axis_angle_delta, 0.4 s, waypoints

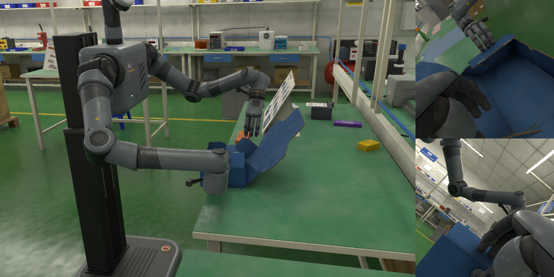R 474 -167 865, -2 74 -67, -4 67 74, 26, tips 18 30 122, 26 71 125, 6 73 125, -14 66 121. L 562 104 912, -9 -1 -100, -1 100 -1, 44, tips 17 -17 124, 26 -77 125, 6 -77 124, -15 -77 121. Base. Camera 666 -1320 1413, -18 92 -35, 98 19 -2

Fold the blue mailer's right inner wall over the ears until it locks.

right position: 0.1 0.0 -0.7; rotation: -0.89 0.45 -0.08 1.0; gripper: 2.2; thumb: -0.1 0.1 0.0; index: 0.0 -0.3 -0.1; middle: 0.0 -0.5 -0.1; ring: 0.0 0.0 0.0
left position: -0.5 0.2 -2.0; rotation: -0.07 -0.57 0.82 1.2; thumb: 0.0 0.1 0.0; index: 0.0 0.0 0.0; middle: 0.0 0.0 0.0; ring: 0.0 0.1 0.0
base: 0.0 0.0 0.0
